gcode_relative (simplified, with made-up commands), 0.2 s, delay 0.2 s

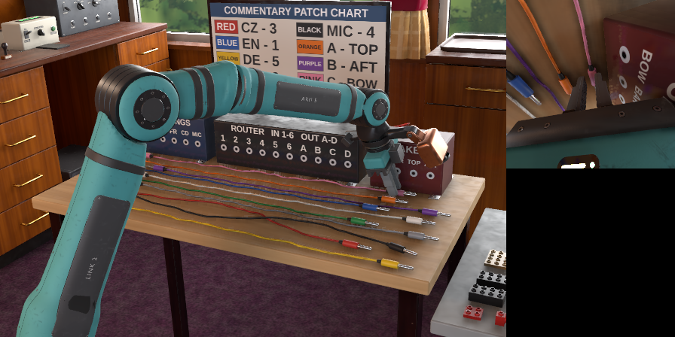R 925 -173 24, 33 -14 -93, 91 29 28, 15. Camera -293 -977 648, 64 68 -36, 71 -70 -5

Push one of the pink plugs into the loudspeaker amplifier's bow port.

G91 G1 X-7.1 Y-1.9 Z-0.6 A-1.6 B4.8 C-0.1 S14.7
